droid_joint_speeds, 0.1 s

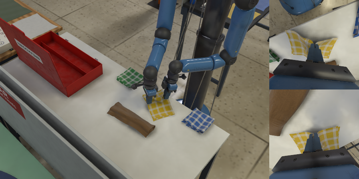R joints -27 14 77 2 -91 -122, 470 -10 55, -1 3 -100, -51 -86 -2, 4. L joints -31 -7 104 -2 -88 0, 379 45 65, 14 -5 -99, 51 86 3, 3. Torso joints 828. Base. Camera 1365 650 1305, -52 -45 -72, -67 74 3

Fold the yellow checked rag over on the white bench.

[0.00, -0.01, 0.09, 0.00, -0.08, 0.01, 1.00, -0.05, 0.06, 0.02, -0.09, -0.17, 0.03, 1.00, 0.000, 0.000, 0.000, 0.00]
